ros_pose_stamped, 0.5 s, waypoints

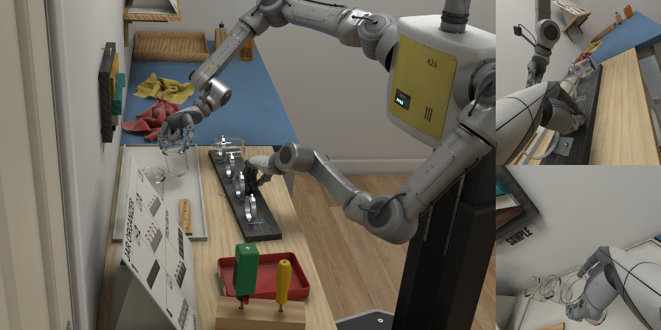R 625 -456 137, 43 75 -50, 79 -58 -19, 39, tips 12 12 134, 16 86 135, 7 49 68, -11 47 60. L 416 -306 33, 9 -25 -96, -31 91 -27, 0, tips 19 -55 131, 24 -62 136, 6 -48 131, -11 -55 131. Camera 1207 1177 968, -41 -79 -46, -90 43 6
right_pose: {position: {x: 0.6247, y: -0.4556, z: 0.1374}, orientation: {x: -0.793, y: -0.349, z: -0.400, w: 0.297}}
right_gripper: {position: 0.0392}
right_thumb: {thumb_x: 0.0122, thumb_y: 0.0118, thumb_z: 0.1338}
right_index: {index_x: 0.0155, index_y: 0.0858, index_z: 0.1350}
right_middle: {middle_x: 0.0066, middle_y: 0.0485, middle_z: 0.0679}
right_ring: {ring_x: -0.0108, ring_y: 0.0467, ring_z: 0.0605}
left_pose: {position: {x: 0.4161, y: -0.3063, z: 0.0326}, orientation: {x: -0.163, y: 0.977, z: -0.132, w: 0.023}}
left_gripper: {position: 0.0000}
left_thumb: {thumb_x: 0.0195, thumb_y: -0.0548, thumb_z: 0.1314}
left_index: {index_x: 0.0241, index_y: -0.0622, index_z: 0.1364}
left_middle: {middle_x: 0.0056, middle_y: -0.0476, middle_z: 0.1314}
left_ring: {ring_x: -0.0114, ring_y: -0.0551, ring_z: 0.1312}

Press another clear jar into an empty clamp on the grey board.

right_pose: {position: {x: 0.6118, y: -0.4487, z: 0.1388}, orientation: {x: -0.886, y: -0.247, z: -0.278, w: 0.278}}
right_gripper: {position: 0.0237}
right_thumb: {thumb_x: 0.0112, thumb_y: 0.0438, thumb_z: 0.1278}
right_index: {index_x: 0.0191, index_y: 0.0560, index_z: 0.1281}
right_middle: {middle_x: 0.0066, middle_y: 0.0480, middle_z: 0.0682}
right_ring: {ring_x: -0.0108, ring_y: 0.0460, ring_z: 0.0608}
left_pose: {position: {x: 0.4171, y: -0.3056, z: 0.0276}, orientation: {x: -0.164, y: 0.978, z: -0.128, w: 0.023}}
left_gripper: {position: 0.0002}
left_thumb: {thumb_x: 0.0212, thumb_y: -0.0754, thumb_z: 0.1203}
left_index: {index_x: 0.0214, index_y: -0.0423, index_z: 0.1280}
left_middle: {middle_x: 0.0056, middle_y: -0.0467, middle_z: 0.1311}
